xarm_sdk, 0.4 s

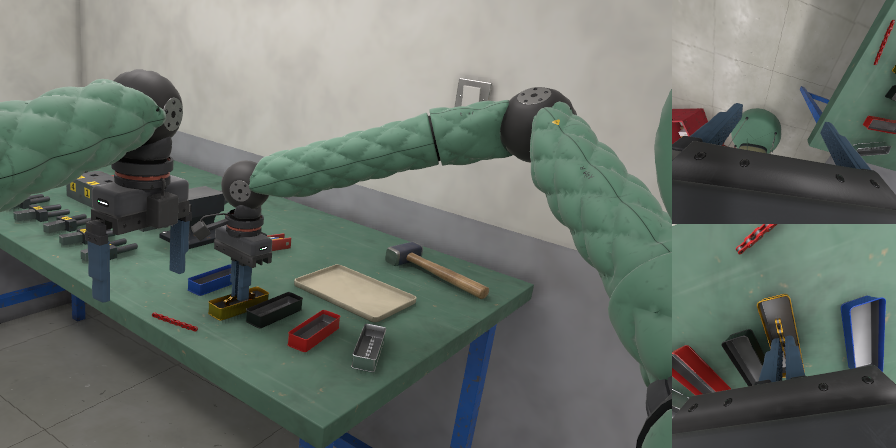R 846 -481 35, -1 0 -100, 98 -19 -1, 6. L 727 -139 211, 0 0 -100, 0 -100 0, 110. Camera 171 356 540, 48 -82 -31, -84 -53 11
right.set_servo_cartesian([845.5, -480.7, 35.1, -179.7, 0.0, 79.2])
right.set_gripper_position(50)
left.set_servo_cartesian([727.4, -138.6, 211.0, -179.8, 0.1, 0.0])
left.set_gripper_position(850)

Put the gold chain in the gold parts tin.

right.set_servo_cartesian([845.0, -480.3, 19.3, -180.0, 0.1, 79.2])
right.set_gripper_position(127)
left.set_servo_cartesian([727.1, -138.2, 211.3, -179.9, 0.0, 0.0])
